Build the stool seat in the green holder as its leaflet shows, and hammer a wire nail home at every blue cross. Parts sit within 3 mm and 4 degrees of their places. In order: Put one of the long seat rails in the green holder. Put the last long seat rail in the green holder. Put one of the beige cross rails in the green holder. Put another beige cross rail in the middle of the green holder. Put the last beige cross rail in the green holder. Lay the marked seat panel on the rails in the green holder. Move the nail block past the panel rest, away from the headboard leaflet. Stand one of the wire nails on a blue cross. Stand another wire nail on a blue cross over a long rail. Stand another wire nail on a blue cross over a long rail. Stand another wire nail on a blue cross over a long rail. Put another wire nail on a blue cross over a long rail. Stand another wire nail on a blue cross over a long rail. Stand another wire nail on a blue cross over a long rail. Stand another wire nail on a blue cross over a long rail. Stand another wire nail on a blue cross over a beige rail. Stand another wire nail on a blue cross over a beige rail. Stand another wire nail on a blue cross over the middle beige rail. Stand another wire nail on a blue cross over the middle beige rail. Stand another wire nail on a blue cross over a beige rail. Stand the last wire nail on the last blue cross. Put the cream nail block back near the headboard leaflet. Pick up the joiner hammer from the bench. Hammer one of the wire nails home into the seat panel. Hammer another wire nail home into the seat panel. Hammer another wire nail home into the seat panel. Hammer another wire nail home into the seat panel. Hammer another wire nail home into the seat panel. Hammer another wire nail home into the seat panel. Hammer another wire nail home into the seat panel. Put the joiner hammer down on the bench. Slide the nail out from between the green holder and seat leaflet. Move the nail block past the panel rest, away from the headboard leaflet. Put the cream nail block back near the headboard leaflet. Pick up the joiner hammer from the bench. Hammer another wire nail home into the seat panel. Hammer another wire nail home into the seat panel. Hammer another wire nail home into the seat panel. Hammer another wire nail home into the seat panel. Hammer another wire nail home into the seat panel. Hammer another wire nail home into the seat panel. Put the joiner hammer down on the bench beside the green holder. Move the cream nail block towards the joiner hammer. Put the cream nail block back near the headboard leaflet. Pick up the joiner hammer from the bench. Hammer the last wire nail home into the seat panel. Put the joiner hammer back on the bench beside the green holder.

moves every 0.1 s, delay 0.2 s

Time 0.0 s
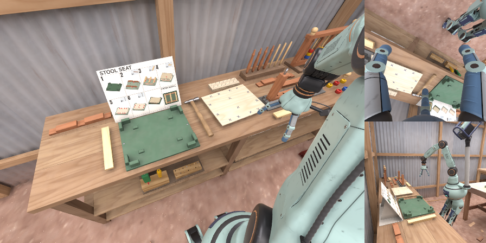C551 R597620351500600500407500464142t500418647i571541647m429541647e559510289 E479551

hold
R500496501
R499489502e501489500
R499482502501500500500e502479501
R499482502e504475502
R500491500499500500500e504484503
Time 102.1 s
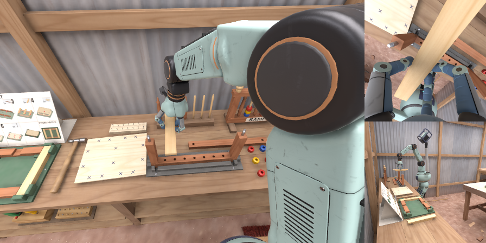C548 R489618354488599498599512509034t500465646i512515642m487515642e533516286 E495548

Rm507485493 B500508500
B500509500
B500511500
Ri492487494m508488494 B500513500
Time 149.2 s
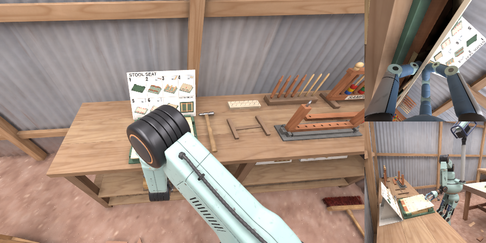C548 R474676359493543590497410542002t500486645i505504641m495504641e488563301 E495548

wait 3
Rt500524484i478486481m521487482
Rt500511493i492494493m507494494
Rt500496500i510504503m490504504
Rt500490501i516508505m483508506
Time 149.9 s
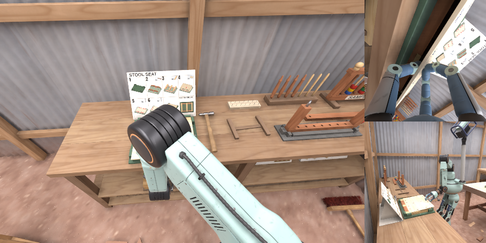C548 R474677358493545589497411545002t500485645i505504641m495504641e488563301 E495548

Rt500490502
Rt500491501m489506503
Rt500497500
Rt500501500i502501501
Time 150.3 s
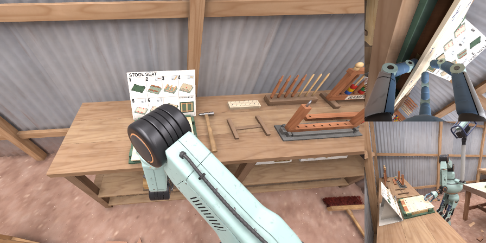C548 R474677358493545589497411545026t500476646i517510645m483510646e488562301 E495548

R501500497t500502500
R502500491
R502501486
R503501485500499500500
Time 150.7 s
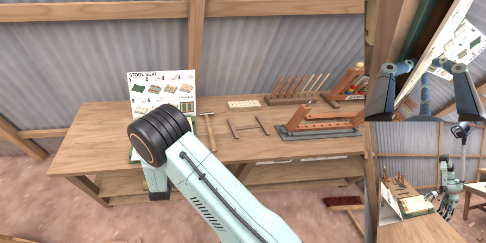C548 R475677357493546589497411545034t500475647i521512647m478512646e488562301 E495548

R503501485
R503500485
R502498488
R501494492
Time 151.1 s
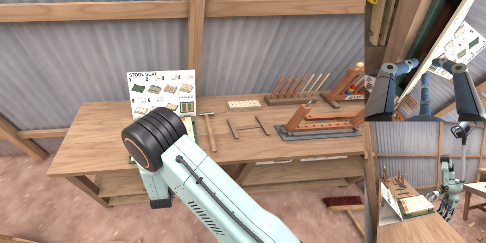C548 R476677351492546589496411545034t500475647i521512647m478512646e486562299 E495548

R500492497
R500492502
R500494506
R500498508
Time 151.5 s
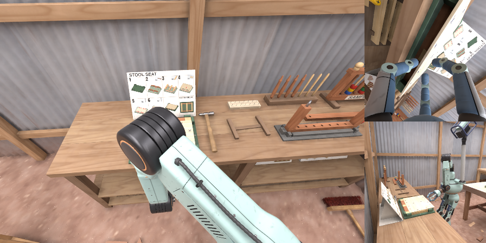C548 R476675348492546589496411545034t500475647i521512647m478512646e485560297 E495548

R499500509
R499500509
R499500509
R499500509
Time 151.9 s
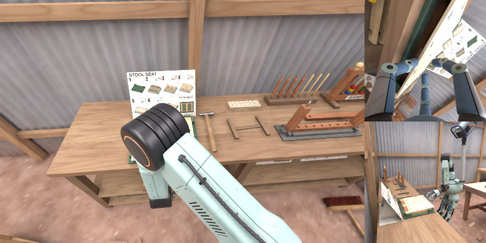C548 R476674351492546589496411546034t500475647i521512647m478512646e487558298 E495548

R499500509
R500500509
R500500509
R499500509t500501500
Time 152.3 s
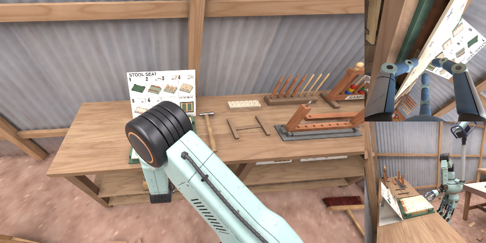C548 R476674355492546589496411546035t500475647i521512647m478512646e489559300 E495548

R499500509
R499500509
R500500507
hold
